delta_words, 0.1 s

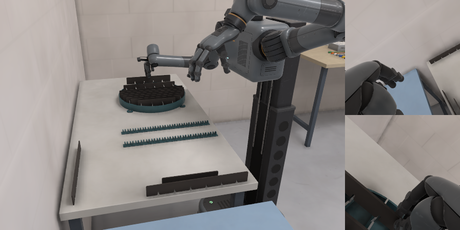R -158 622 1850, 1 100 5, -27 -4 96, 0, tips 17 40 123, 24 55 125, 6 54 124, -13 42 57. L 109 271 845, 0 100 -1, 91 1 41, 96, tips 17 13 122, 29 -106 123, 6 -107 125, -18 -107 121. Base. Camera 725, 0 44 90, 100 0 0

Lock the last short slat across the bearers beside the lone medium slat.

R down 2 near 1 tipaway 0t503525488i499485493m500488493r500499501 L near 1
